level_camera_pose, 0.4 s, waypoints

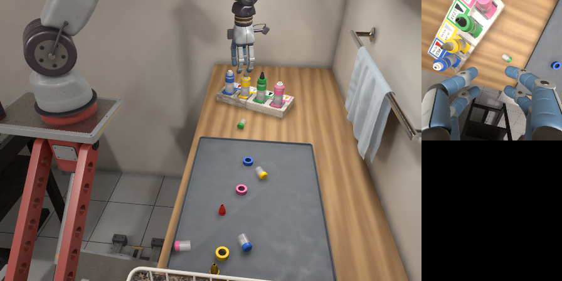R 104 513 1121, 1 100 2, 19 2 -98, 42, tips 18 -29 146, 18 29 147, -18 29 146, -18 -29 146. Base. Camera 739, -1 60 80, 100 1 0
R526628530501600502519502402042t500500500i500500500m500500500r500500500 B500500500

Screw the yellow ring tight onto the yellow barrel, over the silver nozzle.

R523636505500600502566501424042t500499500
